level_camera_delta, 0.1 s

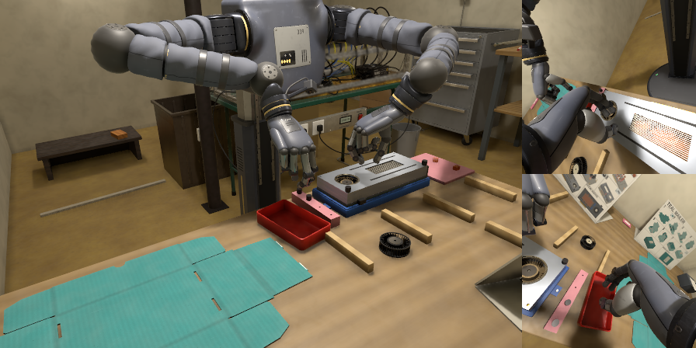R 66 358 733, 0 100 1, 47 1 -88, 20, tips 16 29 125, 24 64 125, 6 65 125, -10 40 66, -21 39 60. L 242 362 837, 0 100 0, 99 0 -15, 20, tips 15 -29 124, 24 -65 126, 7 -64 125, -10 -40 66, -21 -39 60. Base. Camera 468, -2 43 90, 100 4 0

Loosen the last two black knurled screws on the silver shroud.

R536501508499540501501t500500500i500501500m500501500r500500500l500500500 L545501514500543499501t500501500i500499500r500500500l500500500
